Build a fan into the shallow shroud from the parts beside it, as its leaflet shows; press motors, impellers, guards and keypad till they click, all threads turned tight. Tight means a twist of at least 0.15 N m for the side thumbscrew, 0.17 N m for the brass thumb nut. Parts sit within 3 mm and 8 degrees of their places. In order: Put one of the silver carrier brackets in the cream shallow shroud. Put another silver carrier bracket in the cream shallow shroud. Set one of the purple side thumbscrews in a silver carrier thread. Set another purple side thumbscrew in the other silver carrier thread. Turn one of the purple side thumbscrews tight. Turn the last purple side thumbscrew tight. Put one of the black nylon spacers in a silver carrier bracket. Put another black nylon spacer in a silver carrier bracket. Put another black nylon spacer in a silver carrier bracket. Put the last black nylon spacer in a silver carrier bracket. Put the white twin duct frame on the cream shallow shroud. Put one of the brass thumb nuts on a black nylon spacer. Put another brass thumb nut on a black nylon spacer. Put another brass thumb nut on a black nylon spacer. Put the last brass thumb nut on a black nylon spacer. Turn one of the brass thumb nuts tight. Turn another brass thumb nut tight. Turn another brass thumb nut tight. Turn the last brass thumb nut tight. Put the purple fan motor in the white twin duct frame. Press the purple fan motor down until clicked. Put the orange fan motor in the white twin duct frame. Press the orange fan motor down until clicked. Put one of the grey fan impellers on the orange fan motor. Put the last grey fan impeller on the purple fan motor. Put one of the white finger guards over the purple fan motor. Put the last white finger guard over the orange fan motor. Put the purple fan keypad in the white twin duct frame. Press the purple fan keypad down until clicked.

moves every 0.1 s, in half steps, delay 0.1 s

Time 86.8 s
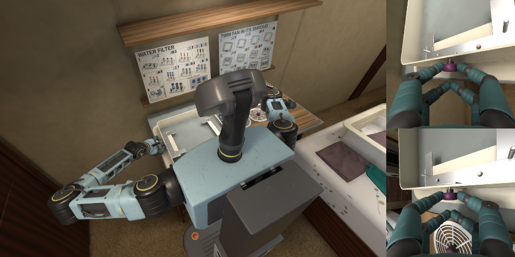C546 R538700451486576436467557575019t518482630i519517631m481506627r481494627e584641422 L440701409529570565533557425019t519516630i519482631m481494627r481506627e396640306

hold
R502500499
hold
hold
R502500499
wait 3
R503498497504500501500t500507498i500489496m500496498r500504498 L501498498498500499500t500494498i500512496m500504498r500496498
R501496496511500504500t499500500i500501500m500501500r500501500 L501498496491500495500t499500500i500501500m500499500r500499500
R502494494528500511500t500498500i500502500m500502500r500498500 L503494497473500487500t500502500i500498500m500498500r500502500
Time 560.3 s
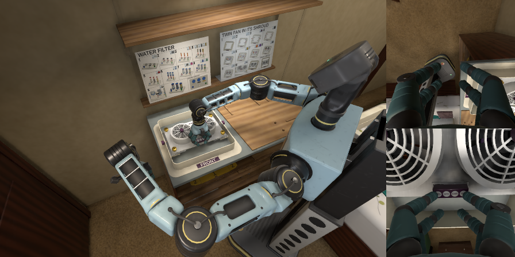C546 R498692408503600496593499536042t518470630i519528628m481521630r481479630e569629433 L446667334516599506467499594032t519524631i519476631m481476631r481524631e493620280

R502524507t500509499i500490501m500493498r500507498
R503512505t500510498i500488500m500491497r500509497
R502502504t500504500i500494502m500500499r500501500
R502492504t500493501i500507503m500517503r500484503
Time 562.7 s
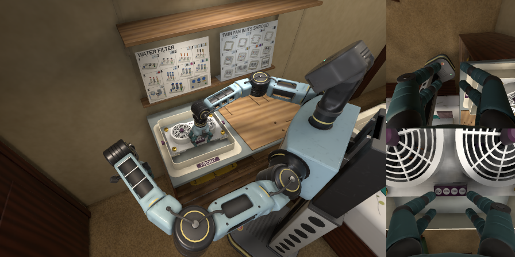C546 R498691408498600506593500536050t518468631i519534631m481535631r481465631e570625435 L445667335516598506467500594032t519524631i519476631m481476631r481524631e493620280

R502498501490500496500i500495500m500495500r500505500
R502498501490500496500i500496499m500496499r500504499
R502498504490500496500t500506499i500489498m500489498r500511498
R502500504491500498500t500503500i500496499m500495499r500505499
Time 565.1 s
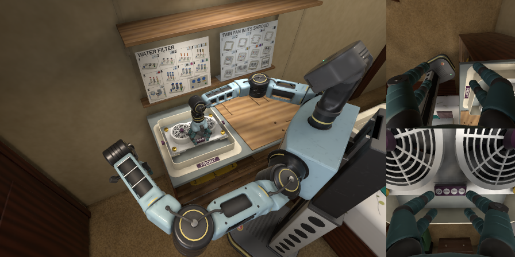C546 R498687410503600492593500536065t519458632i519540633m481538632r481462632e570627435 L445667335517598506467500594086t519552632i519450632m481450632r481550632e493620280

R592384516496524502500t500482499i500521498m500523499r500477499 Lr500511499
R617402524494530500500
R630422530493534499500
R641440532493536496500i500501500
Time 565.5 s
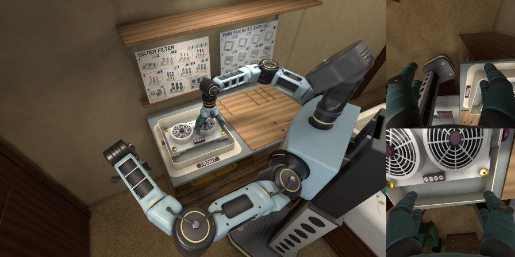C546 R513668412500600490597502523112t519434631i519566631m481565631r481435631e581617448 L446667335516598506467500594112t518566631i519434631m481434631r481566631e493620280

R648452533493538496500
R651464533491536495500e634486568
R651474533491536495500
R643484531493530496500
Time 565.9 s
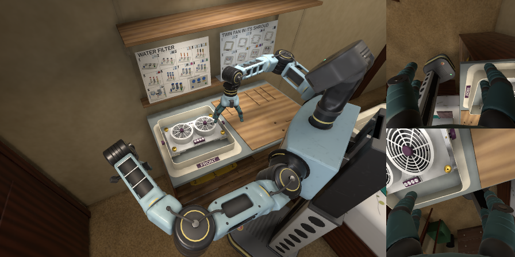C546 R537660418498599486600503501112t519434631i519566631m481566631r481435631e602614462 L446667335516598506467500594112t518567631i519434631m481434631r481566631e493620280

R632492527494526495500
R609498523495518496500
R588502518
R555504510
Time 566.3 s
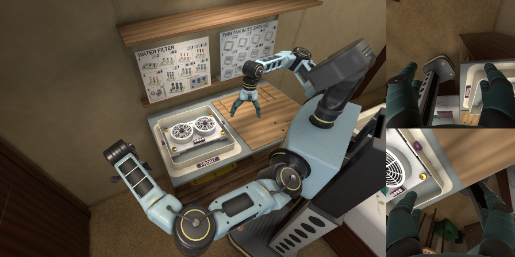C546 R558659423496598483599502487112t519434631i519566631m481566631r481434631e624615469 L446667335516598506467500594112t518567631i519434631m481434631r481566631e493619280

R529502504500502497500
R510502501
hold
hold
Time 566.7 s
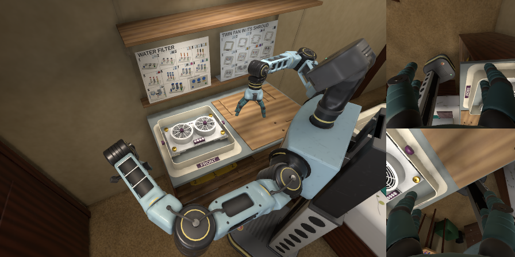C546 R562659424497598483599501485112t519434631i519566631m481566631r481434631e631616469 L446667335516598506467500594112t518567631i519434631m481434631r481566631e493619280

hold
hold
hold
hold
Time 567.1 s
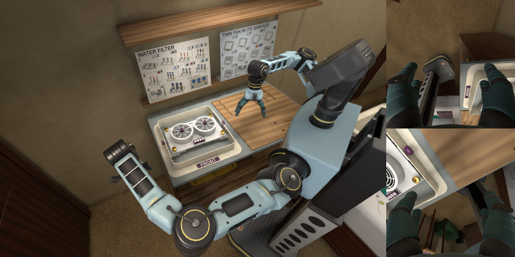C546 R562659424497599483599500485112t519434631i519566631m481566631r481434631e631616469 L446667335516599506467500594112t518567631i519434631m481434631r481566631e493619280

hold
hold
hold
hold
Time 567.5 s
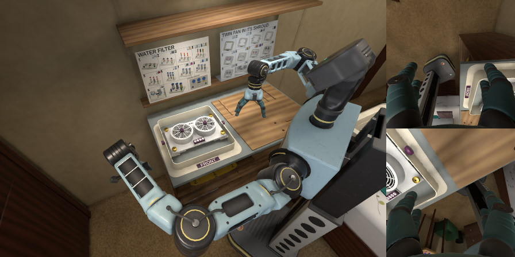C546 R562659424497599483599500485112t519434631i519566631m481566631r481434631e631616469 L446667335516598506467500594112t518567631i519434631m481434631r481566631e493619280

done
